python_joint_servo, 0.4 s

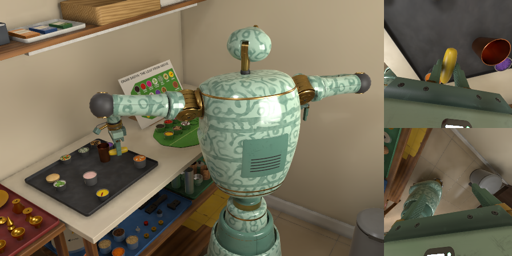R joints 36 87 -44 128 107 -95 70, 339 -389 92, 0 0 -100, 0 -100 0, 110. L joints 44 106 -62 116 111 -73 -47, 301 515 92, -1 0 -100, 99 16 -1, 28. Torso joints 303. Base. Camera -1211 535 994, 85 -21 -47, -25 -97 -3
right.servo_j([0.632, 1.525, -0.760, 2.240, 1.864, -1.655, 1.215])
right.gripper.move(0.110)
left.servo_j([0.771, 1.841, -1.089, 2.032, 1.937, -1.275, -0.814])
left.gripper.move(0.028)
torso.move(0.303)
base.move(0.000, 0.000, 0.000)

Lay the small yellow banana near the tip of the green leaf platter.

right.servo_j([0.632, 1.525, -0.761, 2.240, 1.864, -1.653, 1.213])
left.servo_j([0.749, 1.634, -0.931, 2.220, 1.861, -1.525, -0.641])
left.gripper.move(0.025)
